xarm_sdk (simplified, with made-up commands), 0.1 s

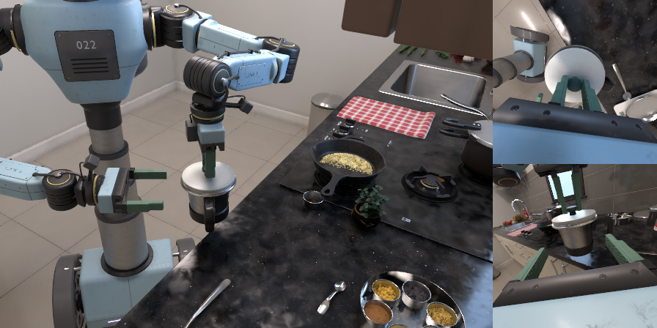R 442 141 997, 14 99 -3, 99 -14 3, 110. L 460 250 1053, -1 0 -100, 100 1 -1, 26. Camera 1191 133 1539, -81 22 -54, 24 97 4
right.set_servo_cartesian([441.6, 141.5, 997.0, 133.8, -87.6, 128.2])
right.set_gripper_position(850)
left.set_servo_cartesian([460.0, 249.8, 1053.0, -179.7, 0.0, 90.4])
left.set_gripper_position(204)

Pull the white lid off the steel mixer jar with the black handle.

right.set_servo_cartesian([441.8, 144.0, 990.6, -14.0, -89.8, -86.0])
left.set_servo_cartesian([459.9, 249.8, 1054.1, -179.8, 0.0, 90.4])
left.set_gripper_position(0)
